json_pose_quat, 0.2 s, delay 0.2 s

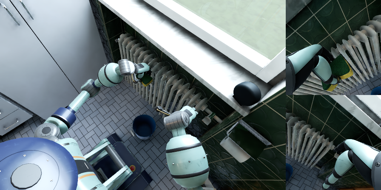R 570 -132 853, 0 0 -100, 100 0 0, 96, tips 15 -12 123, 21 106 124, 4 106 125, -13 107 122. L 642 205 766, 11 0 -99, -99 1 -11, 45, tips 15 -13 125, 21 -73 126, 4 -72 126, -13 -68 122. Camera 269 -204 1554, 31 36 -88, 75 -66 0
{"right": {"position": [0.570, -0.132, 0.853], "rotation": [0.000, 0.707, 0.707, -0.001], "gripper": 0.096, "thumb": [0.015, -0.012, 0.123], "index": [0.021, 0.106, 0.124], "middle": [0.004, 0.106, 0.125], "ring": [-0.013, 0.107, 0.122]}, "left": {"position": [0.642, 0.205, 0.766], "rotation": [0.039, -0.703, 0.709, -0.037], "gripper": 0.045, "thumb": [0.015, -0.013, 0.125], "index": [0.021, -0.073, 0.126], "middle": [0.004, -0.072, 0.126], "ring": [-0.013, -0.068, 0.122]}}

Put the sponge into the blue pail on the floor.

{"right": {"rotation": [0.000, 0.707, 0.707, 0.000]}, "left": {"position": [0.637, 0.202, 0.754], "rotation": [0.035, -0.704, 0.709, -0.038], "gripper": 0.029, "thumb": [0.015, -0.021, 0.124], "index": [0.021, -0.070, 0.126], "middle": [0.004, -0.070, 0.125], "ring": [-0.013, -0.066, 0.122]}}
